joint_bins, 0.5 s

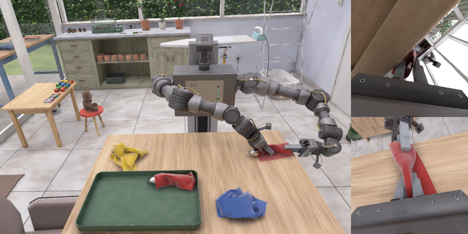R joints 102 -17 -108 75 -25 12 101, 455 305 20, -6 70 -71, 100 8 -1, 13. L joints 43 76 -61 90 -20 76 -8, 449 380 29, 4 -100 2, 50 4 87, 19. Torso joints 492. Base. Camera 1459 -66 756, -88 -7 -48, -6 100 -4

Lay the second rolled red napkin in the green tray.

128 128 128 128 128 128 128 26 149 131 105 107 116 150 114 43 128 128 128 128
